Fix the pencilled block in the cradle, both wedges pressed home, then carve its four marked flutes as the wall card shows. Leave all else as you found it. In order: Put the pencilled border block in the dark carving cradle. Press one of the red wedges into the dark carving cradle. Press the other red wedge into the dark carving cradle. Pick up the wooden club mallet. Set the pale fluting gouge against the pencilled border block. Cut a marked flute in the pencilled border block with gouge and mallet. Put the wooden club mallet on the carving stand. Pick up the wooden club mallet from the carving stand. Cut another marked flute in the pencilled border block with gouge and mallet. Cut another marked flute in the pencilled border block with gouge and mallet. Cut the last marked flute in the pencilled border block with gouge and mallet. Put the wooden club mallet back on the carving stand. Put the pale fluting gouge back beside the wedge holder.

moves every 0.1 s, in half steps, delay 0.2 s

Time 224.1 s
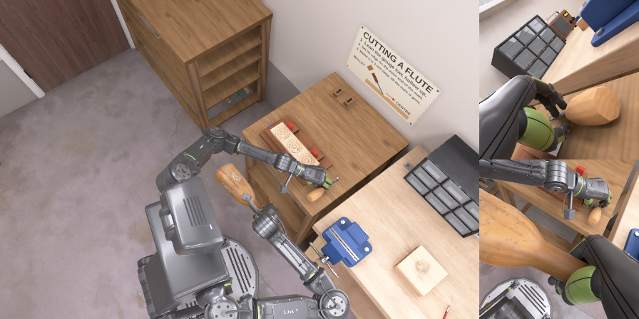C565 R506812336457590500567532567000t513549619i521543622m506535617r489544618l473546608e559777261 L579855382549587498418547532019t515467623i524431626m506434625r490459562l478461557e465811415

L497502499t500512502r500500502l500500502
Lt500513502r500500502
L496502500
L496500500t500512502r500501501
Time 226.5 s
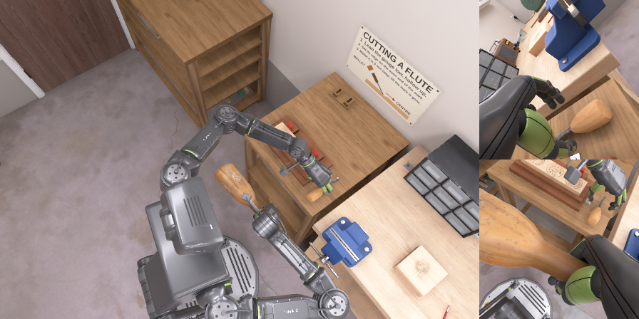C565 R506813336457590500567532567000t513549619i521543622m506535617r489544618l473546608e559778262 L572841376523597500437515576057t515489624i524418626m506418625r490460566l478461559e478784422

L491490487509524513500
L492494489507516510500
L493494492506510506500
hold
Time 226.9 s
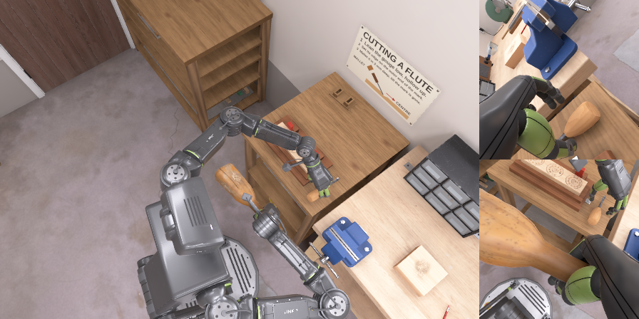C565 R506813336457590500567532567000t513549619i521543622m506535617r489544618l473546608e559778262 L570839374513599504452503588057t515489624i524418626m506418625r490460566l478461559e484782419

L498498496
L498498496500500500500
hold
L499498498
L500504496500498500500
L502512495499496503500
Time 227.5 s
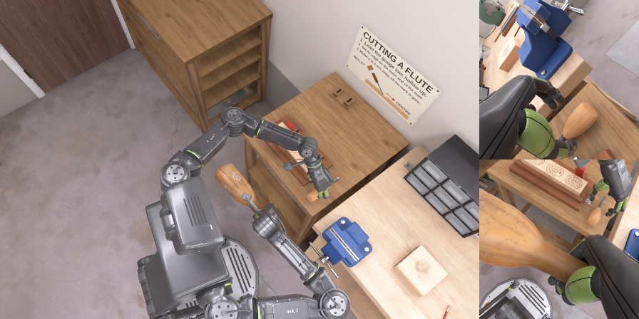C565 R506813336457590500567532567000t513549619i521543622m506535617r489544618l473546608e559778262 L569839373511599506454500589057t515489624i524418626m506418625r490460566l478461559e485781418

L502524492497492504500
L506534490496488505500t500499500e509514488
L504540491498488505500t501487499i499506499m500505499r500500499l500500499e511514487
L502538492499490503500t500497500i500503500m500503500r500499500l501500500e509516488
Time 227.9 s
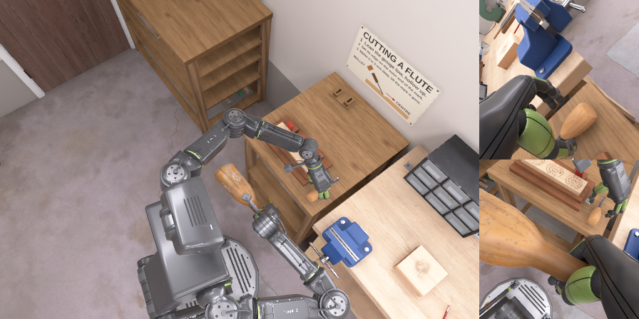C565 R506813336457590500567532567000t513549619i521543622m506535617r489544618l473546608e559778262 L569842373509599505452500588057t515489624i524418626m506418625r490460566l478461559e486783417

L499534494t501483498i499509499m500508499r500500499l501499499e506520490
L498526496500498500500t500504501i500499501m500499501r500500501l500500501e504516491
L498520496i500498500e507510492
L499510498500500500500t499509501e506506494
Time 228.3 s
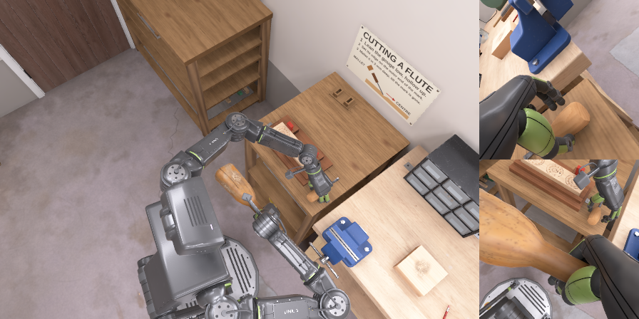C565 R506812336457590500567532567000t513549619i521543622m506535617r489544618l473546608e559777262 L570851371506600504446500584042t515480624i523423625m506423625r490459566l479461559e487786415

Lt500503500
hold
Lt500494500i500505500m500505500
hold
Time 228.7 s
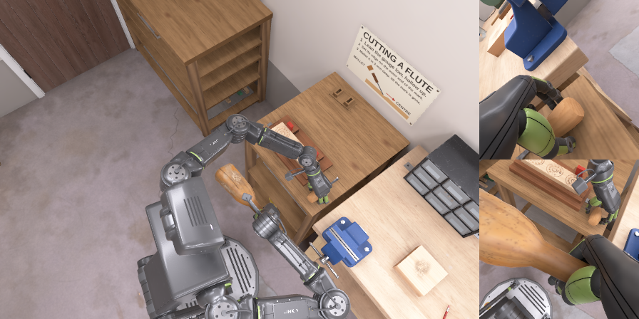C565 R506813336457590500567532567000t513549619i521543622m506535617r489544618l473546608e559778262 L570854371506600504445500584050t515486625i524421625m506421626r490460567l478461560e488787414

Lt500495500i500505500m500505500
Lt500495500i500505500m500505500
Lt500496500i500505500m500505500
Lt500500499i500499500m500505500
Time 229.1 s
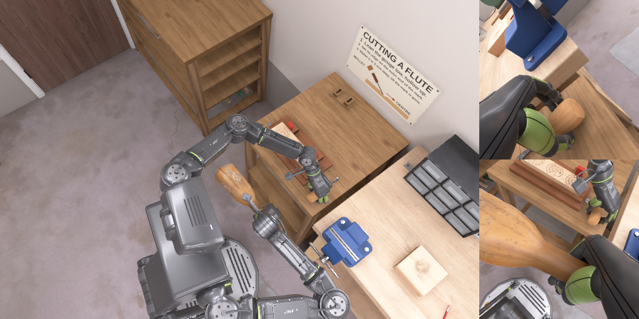C565 R506812336457590500567532567000t513549619i521543622m506535617r489544618l473546608e559778262 L570854371506600504445500584039t515480625i524426625m506426626r490460567l478461560e488787414

Lt500498500i500501500m500501500
Lt501480495i499509498m500508497r500500498l501500498
Lt504462487i498518495m500516493r500500497
Lt506452478i497525492m499523490r500500497l501500497
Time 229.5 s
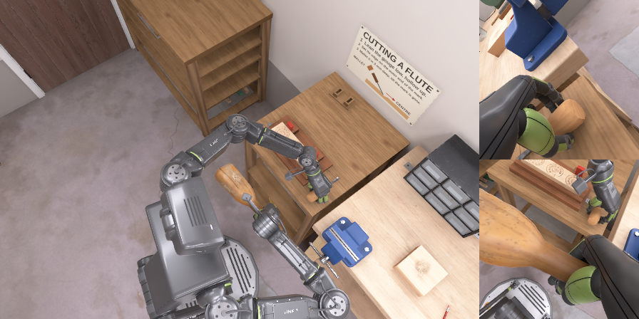C565 R506813336457590500567532567000t513549619i521543622m506535617r489544618l473546608e559778262 L570854371506600504445500584036t515480625i524428625m506430626r490460566l478461560e488787414

Lm499523490r500500497
Li498525492m499523489r500500497l501499497
Lt505454478r500500497
Lr500500497l500500498
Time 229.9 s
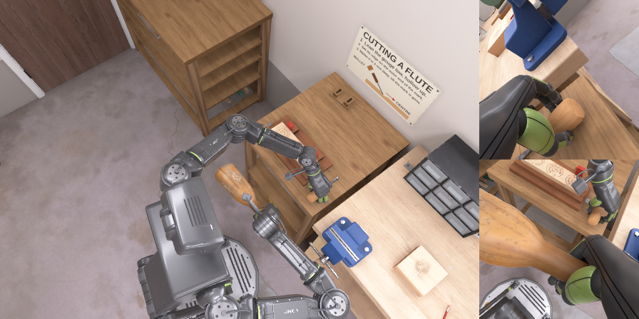C565 R506813336457590500567532567000t513549619i521543622m506535617r489544618l473546608e559778262 L570854371506600504445500584032t515476624i523428625m506430625r490460563l479461556e488787414

Lr500500497l500500498
hold
Lr500499498l500499498
hold
hold
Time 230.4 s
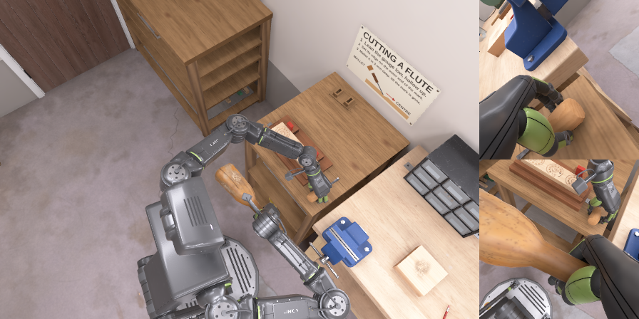C565 R506813336457590500567532567000t513549619i521543622m506535617r489544618l473546608e559778262 L570854371506600504445500584032t515476624i524429625m505430625r490460558l479460553e488787414

Lr499499499l500499499
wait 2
Lr500499499
L498494496
L498490496
L499486498
L499482498
L499482498
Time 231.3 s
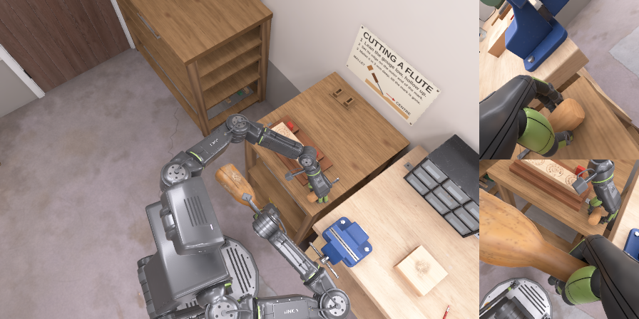C565 R506813336457590500567532567000t513549619i521543622m506535617r489544618l473546608e559778262 L570853371506600504445500584032t515476624i524429625m505430625r490458556l478459551e488787414

L497482499
L496484497
L498488496
L499492498
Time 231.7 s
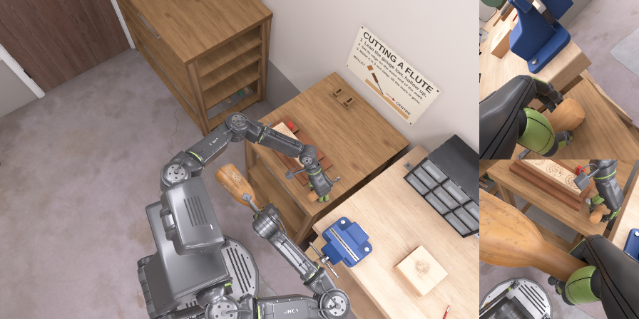C565 R506813336457590500567532567000t513549619i521543622m506535617r489544618l473546608e559778262 L570850371506600504445500584032t515476624i524429625m505430625r490458556l478459551e488785415

L499494498
hold
hold
L496488497
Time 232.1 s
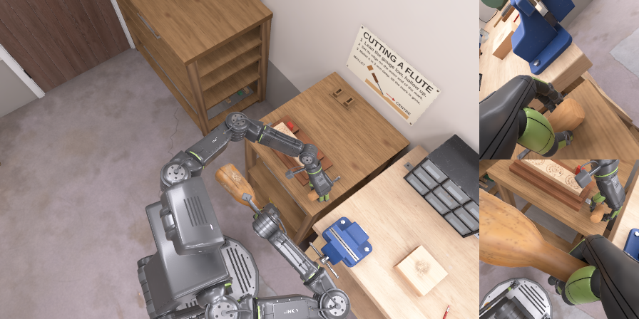C565 R506813336457590500567532567000t513549619i521543622m506535617r489544618l473546608e559778262 L570849371506600504445500584032t515476624i524429625m505430625r490458556l478459551e488785415

L495478496
L493462495
L488450495
L481442499498500501500
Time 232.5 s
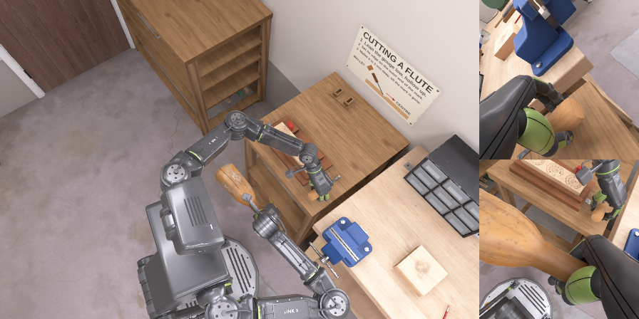C565 R506813336457590500567532567000t513549619i521543622m506535617r489544618l473546608e559778262 L570846371506600504445500584032t515476624i524429625m505430625r490458556l478459551e487784416

L471444504497500504500
L456448515497500506500
L442454527494500510500e455478531
L431462537492500511500e446480534
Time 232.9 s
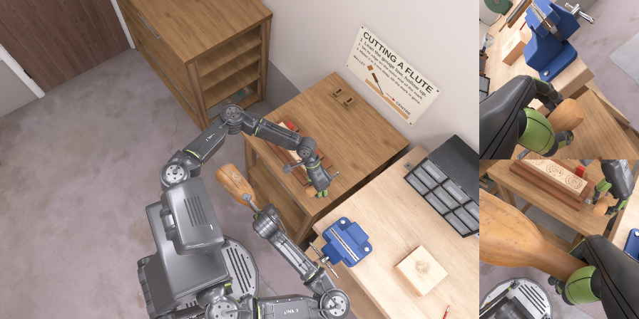C565 R506813336457590500567532567000t513549619i521543622m506535617r489544618l473546608e559778262 L565835372504600503445500584032t515476624i524429625m505430625r490458556l478459551e484779419

L426468544491500512500e440486532
L423474551490498515500e436494530
L423478555490498515500e439490526
L422482558491500516500
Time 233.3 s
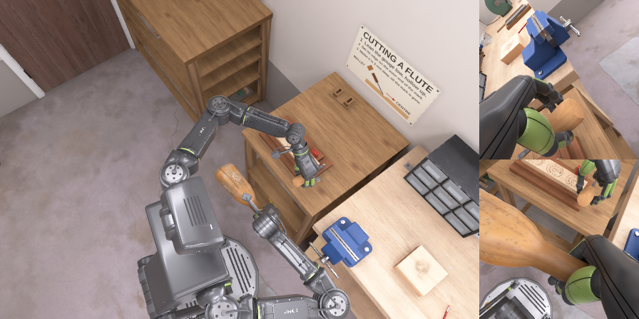C565 R506812336457590500567532567000t513549619i521543622m506535617r489544618l473546608e559777262 L550828380496600497445501583032t515476624i524429625m505430625r490458556l478459551e472775427

L424482557491500516500
L426486553490500515500
L432490550491500514500
L445498541494500510500
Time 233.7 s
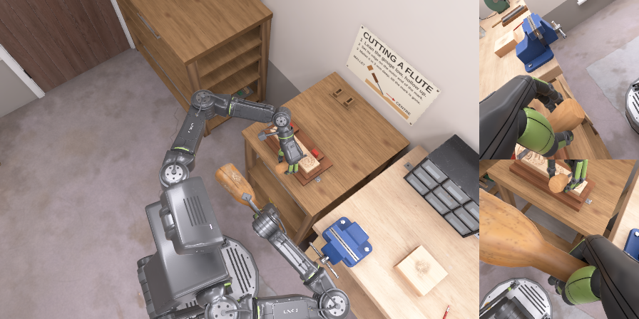C565 R506812336457590500567532567000t513549619i521543622m506535617r489544618l473546608e559778261 L534824393485598489444501583032t515476624i524429625m505430625r490458556l478459551e458773432

L459506529496500509500
L471512518497500506500
L481514510497500504500
L487510505499500503500
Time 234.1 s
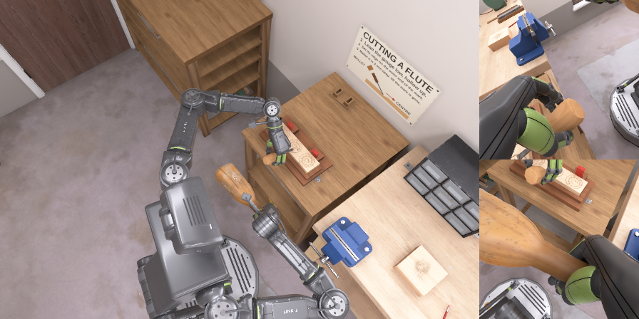C565 R506813336457590500567532567000t513549619i521543622m506535617r489544618l473546608e559778261 L523825401478596484444501583032t515476624i524429625m505430625r490458556l478459551e449773434

L492506502
Lt506454478i497526491m500523490r500499499
hold
L498496496
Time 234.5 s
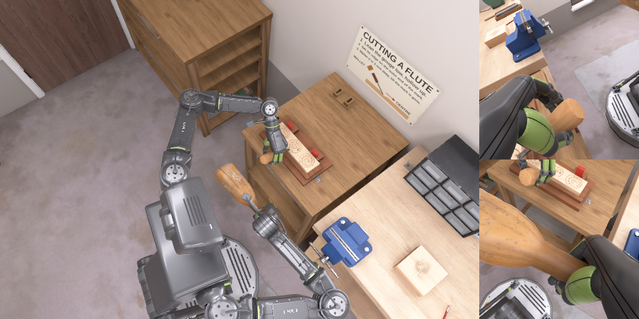C565 R506813336457590500567532567000t513549619i521543622m506535617r489544618l473546608e559778261 L520827403476596483444501583032t515476624i524429625m506430625r490458556l478459551e447774434

hold
hold
hold
R505496497 L500500496503496501500
R511498499504500503500e498494492 L502504495504492500500
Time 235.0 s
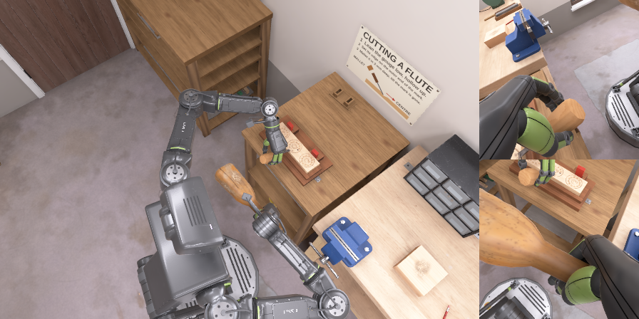C565 R506813336457590500567532567000t513549619i521543622m506535617r489544618l473546608e559778261 L520827403476596483444501583032t515477624i525429625m507430625r490457556l478459551e447774434

R515500499e498494492 L502506495e501496497
R514500497503502501500e497500490 L498506496t507454477
R514498497
R510500497 L498502496
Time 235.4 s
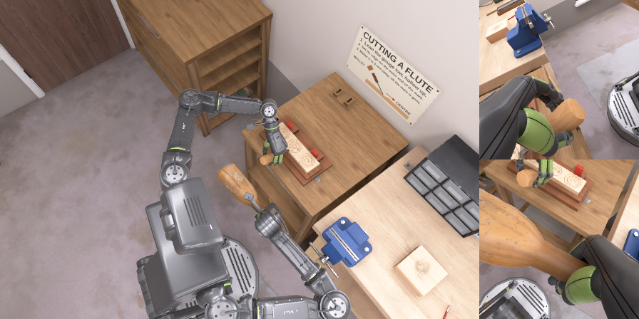C565 R508813337458591499568532566000t513549619i521543622m506535617r489544618l473546608e559777260 L520829403477596484441499581032t515477624i525429625m508430625r490457556l478459551e446774434

R504496498505500502500
R501494497
hold
Lt508454478
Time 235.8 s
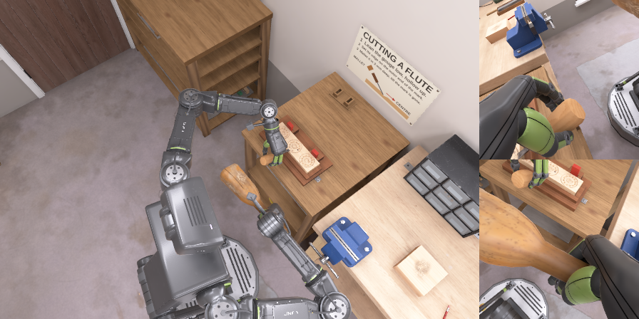C565 R510814337458591499568532566000t513549619i521543622m506535617r489544618l473546608e559777259 L521830403477596484441499581032t515476624i525429625m508430625r490457556l478459551e446774434

R506500503504502503500
R549526532500520496500
R596554564495540487500
R620568583493552483500
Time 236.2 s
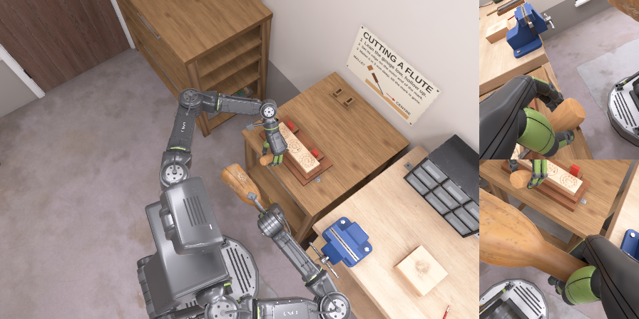C565 R512815338459591500570532565000t513549619i521542622m506535617r489544618l473546608e559777259 L520829402477596484441499581032t517477624i525429625m508430625r490457556l478459551e446774434

R598556572495546487500
R506498503504506500500t510530482i496469477e497496506
R427442432513474511500i496472479 Lt511453478i497522493
R400428411512464514500
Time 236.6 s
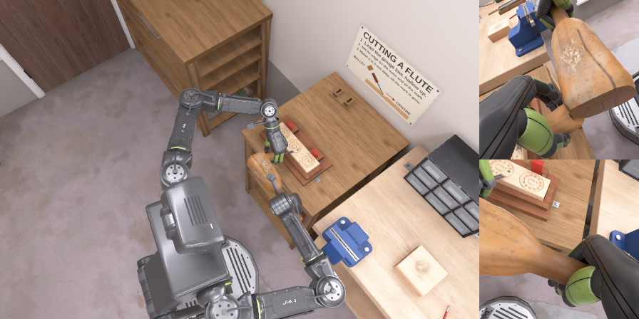C565 R531828353468595503586527543000t513548619i520540621m506534617r489544618l473550609e557781269 L522830404478596484441500581031t507477624i524432625m507430625r490457556l478459551e446774434

R416442432511468512500t510529483
R451464463507480510500i496469477 Lt508453478i496523492
R472476481507488508500
R486486491
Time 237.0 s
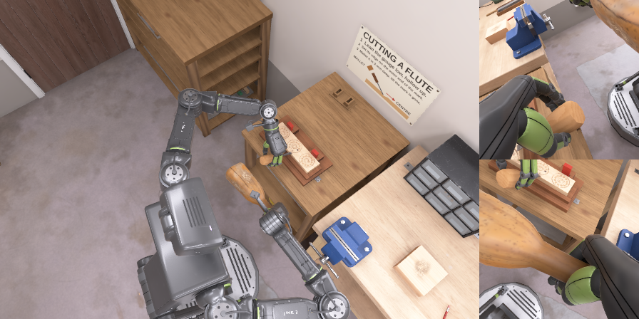C565 R514816338461592500571530564000t513549619i521543623m506535617r489544618l473546608e559778260 L520829402477596484441499581032t510477624i525431625m508430625r490457556l478459551e446773434

hold
hold
hold
L498496496
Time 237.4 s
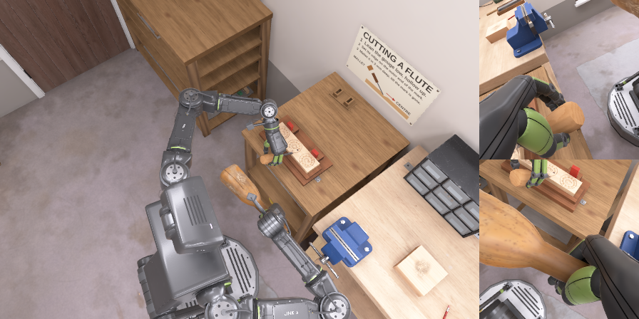C565 R511815337460592499568531566000t513549619i521543623m506535617r489544618l473546608e559778259 L521830403477596484441499581031t509477624i525431625m508430625r490457556l478459551e446774434

hold
R504496503502502504500 L499494498
R510498510501506502500 L499488498501498502500
R520502516500512500500 L498486496504494503500
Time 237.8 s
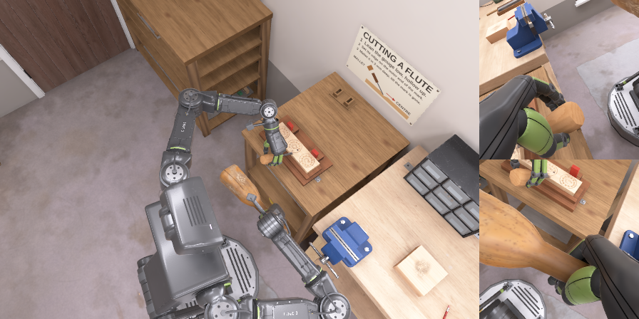C565 R511815336460592499568531566000t513549619i521543623m506535617r489544618l473546608e559778259 L520830403477596484441499581031t509477624i525431625m508430625r490457556l478459551e446773434

R528510522499516498500 L498488496505490504500
R533514523501516497500 L498492496505488504500t509454478i496522492
R533516523501514497500 L498494496505488504500
R528512519504514498500 L497496495505490504500
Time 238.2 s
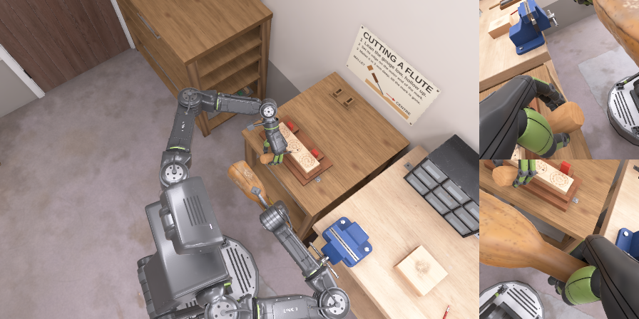C565 R516817341462592499575531558000t513549619i521543623m506535617r489544618l473546608e559777262 L520828403475596485437496578031t509477624i525431625m508430625r490457556l478459551e446773434

R524510514504512498500 L498496496502492504500
R517506511504510498500 L498496496501496502500
R514502509e496494509
R507498505504504500500
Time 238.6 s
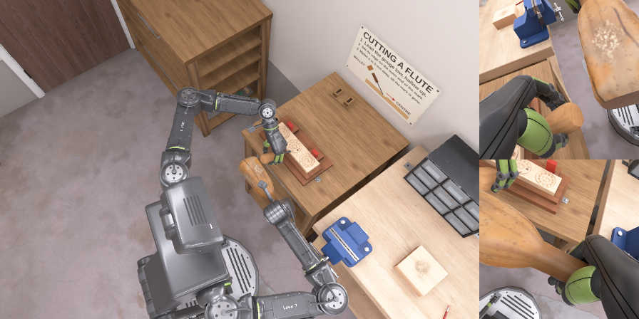C565 R522821345465594501581530551000t513549619i521543623m506535617r489544618l473546608e558779265 L520827402473595485432492573031t506476623i525432625m508429625r490457556l478459551e445772434

hold
hold
hold
hold
R497490495506498503500 L498494496t513451475i496524491m497527488
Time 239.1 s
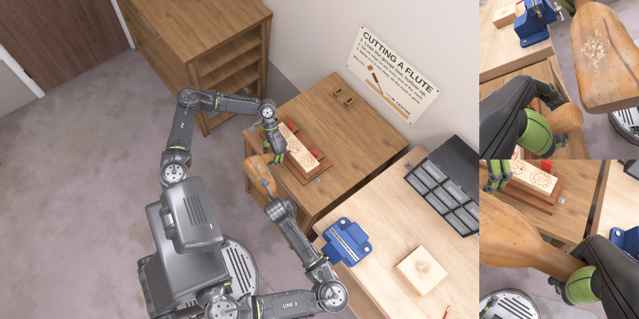C565 R524822347466594501582529548000t513549619i521543623m506535617r489544618l473546608e558778266 L520827402473595485432492573031t506476623i525432625m508429625r490457556l478459551e445772434

R493486490 L498492496t514450474i496525490m497527487
R485484485506494503500 L498492496500502500500
R481482481506492503500 L499496498499504498500
R475480479507490505500
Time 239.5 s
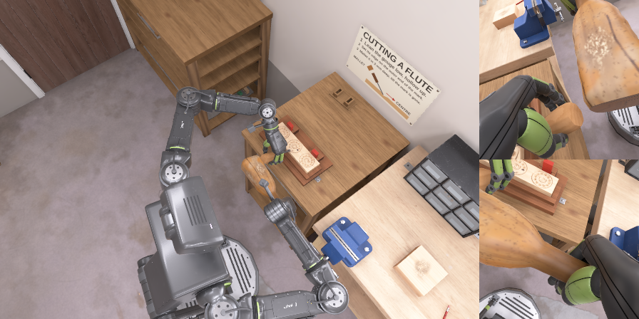C565 R523821346465594501582530550000t513549619i521543622m506535617r489544618l473546608e558777266 L520827402473595485432492573031t507476623i525432625m506429625r490457556l478459551e444772434

R475478479507488508500 L498496496499504498500
R472476478507486508500 L500496496499506498500
R474478478507488505500 L500498496498506496500
R476480481507490505500 L499498498498504496500
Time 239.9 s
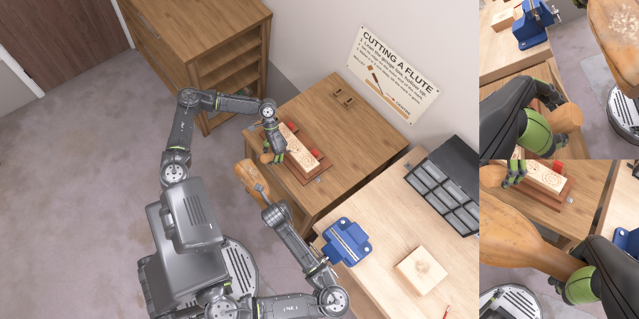C565 R518818342463593499576531556000t513549619i521543622m506535617r489544618l473546608e558777263 L520827402474595485435494575031t507476623i525432625m506429625r490457556l478459551e445772434

R477480483506490506500 L499496498499504498500
R481484485506492506500 L499496498499504498500
R486486487507494505500 L498498496499506498500
R493490490506496503500 L498498496499504498500
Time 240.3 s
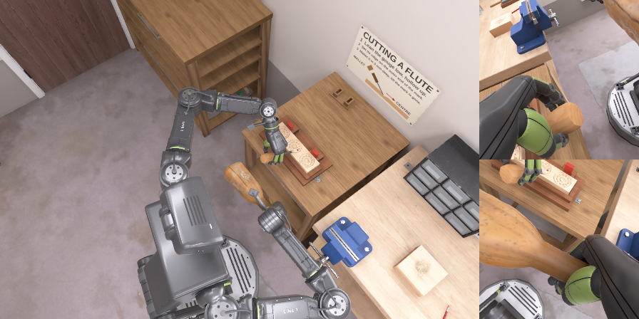C565 R513815338461592498571532563000t513549619i521542622m506535617r489544618l473546608e559776261 L520827402475596485437496578031t507476623i525432625m506429625r490457556l478459551e445772434

R494490494505498504500 L500496496498504496500
L499498498
L499502498500502500500
L499502498500502500500
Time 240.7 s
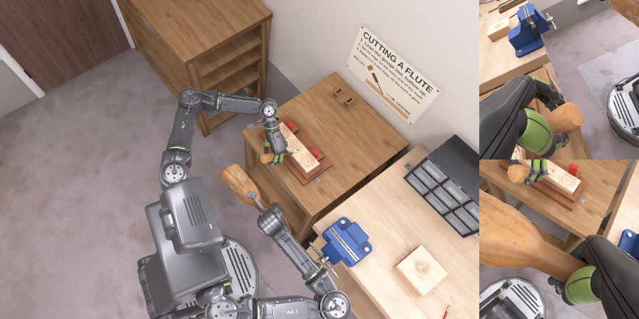C565 R511813337460592498569532565000t513549619i521542622m506535617r489544618l473546608e559776260 L520827402476596484440498580031t507476623i525432625m506429625r490457556l478459551e446773434

hold
hold
hold
L497496495503494501500
L497498495505490502500
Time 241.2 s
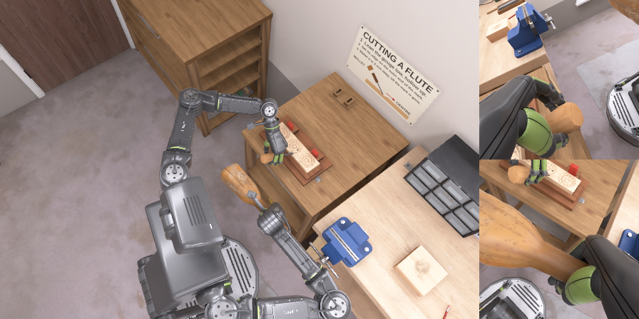C565 R511813337460591497569532565000t513549619i521542622m506535617r489544618l473546608e559776260 L520828402476596484441498580031t507476623i525432625m506429625r490457556l478459551e446773434

L497498495506488503500
L496498493506486503500
L499498494506486503500
L499498494506488503500
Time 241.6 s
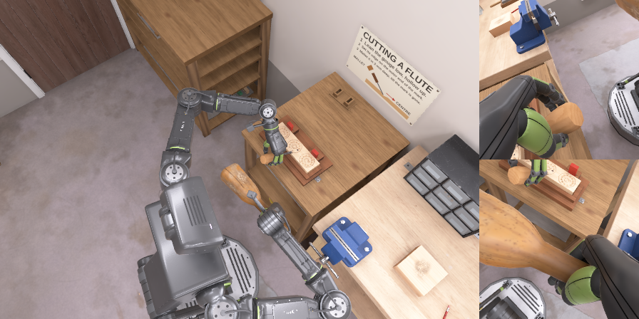C565 R511813337460591497569532565000t513549619i521542622m506535617r489544618l473546608e559776260 L520828402475596485436495577031t507476623i525432625m506429625r490457556l478459551e445773434

L500502496
L498504496503498501500
hold
L498498496
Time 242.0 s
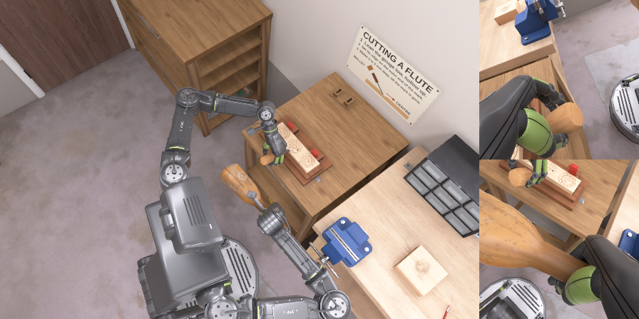C565 R511813337460591497569532565000t513549619i521542622m506535617r489544618l473546608e559776260 L520829401474596487430491571031t507476623i525432625m506429625r490457556l478459551e444772434

hold
hold
L497498499i495526490
L496498502
hold
